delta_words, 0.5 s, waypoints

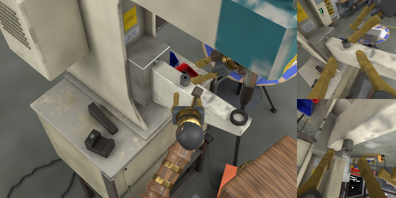R 131 921 763, -69 70 20, -27 0 -96, 56. L 87 913 653, 4 46 89, 100 0 -4, 46. Camera 1355, -3 81 58, 100 3 0

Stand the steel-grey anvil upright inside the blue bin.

R left 35 down 37 away 10 tipaway 0 L left 1 away 1 tipaway 0
